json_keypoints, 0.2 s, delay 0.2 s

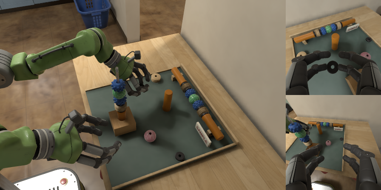R 419 -163 228, 78 16 -60, 19 -98 0, 53, tips 18 -34 146, 18 34 147, -18 34 147, -18 -34 147. L 613 61 125, 62 -31 -72, -46 -89 0, 17, tips 18 19 129, 18 -14 129, -18 -22 131, -18 19 131. Base. Camera 402 -460 731, 23 61 -76, 94 -35 1
{"right": {"points": [324.4, -181.5, 300.5, 411.6, -127.3, 228.5, 425.4, -198.5, 228.2], "thumb": [18.4, -34.2, 146.3], "index": [18.4, 34.4, 146.7], "middle": [-18.4, 34.1, 146.7], "ring": [-18.4, -33.9, 146.7]}, "left": {"points": [538.4, 98.7, 211.3, 604.5, 44.7, 125.0, 621.2, 77.2, 125.1], "thumb": [18.4, 18.8, 129.4], "index": [18.4, -13.8, 128.7], "middle": [-18.4, -22.2, 130.7], "ring": [-18.4, 19.2, 130.6]}, "base": [0.0, 0.0, 0.000]}

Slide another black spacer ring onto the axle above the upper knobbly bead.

{"right": {"points": [324.4, -181.4, 300.5, 411.5, -127.1, 228.5, 425.4, -198.6, 228.2], "thumb": [18.4, -34.3, 146.3], "index": [18.4, 34.5, 146.7], "middle": [-18.4, 33.8, 146.4], "ring": [-18.4, -33.8, 146.4]}, "left": {"points": [503.0, 132.9, 298.2, 568.4, 78.2, 211.7, 585.4, 110.7, 211.8], "index": [18.4, -13.8, 128.3], "middle": [-18.4, -16.6, 128.9], "ring": [-18.4, 14.6, 128.7]}}
